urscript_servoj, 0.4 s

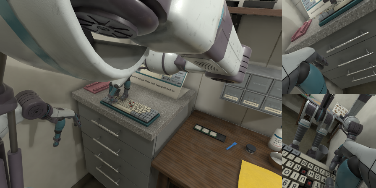R joints 75 27 -88 93 111 -84 -96, 480 27 907, -9 4 -100, -92 37 10, 10, tips 24 37 133, 26 79 135, 9 54 92. L joints -30 19 -9 137 -5 -60 22, 293 200 782, 2 2 -100, -100 1 -2, 119, tips 22 14 152, 30 -130 154, 6 -130 154. Torso joints 560. Base. Camera -162 -305 1332, 84 28 -47, 35 -93 7
servoj([1.3042, 0.4663, -1.5431, 1.6218, 1.9326, -1.4695, -1.6773]) # right
rq_move(235) # right
set_thumb([0.024, 0.037, 0.133]) # right
set_index([0.026, 0.079, 0.135]) # right
set_middle([0.009, 0.054, 0.092]) # right
servoj([-0.5243, 0.3305, -0.1504, 2.3956, -0.0927, -1.0454, 0.3777]) # left
rq_move(0) # left
set_thumb([0.022, 0.014, 0.152]) # left
set_index([0.030, -0.130, 0.154]) # left
set_middle([0.006, -0.130, 0.154]) # left
set_torso([0.560])
set_base([0.000, 0.000, 0.0000])

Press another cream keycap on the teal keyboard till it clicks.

servoj([1.3697, 0.4722, -1.6123, 1.7183, 1.7425, -1.3937, -1.5658]) # right
set_thumb([0.024, 0.038, 0.133]) # right
servoj([-0.5225, 0.3300, -0.1510, 2.3955, -0.0928, -1.0473, 0.3773]) # left
set_thumb([0.021, 0.014, 0.152]) # left
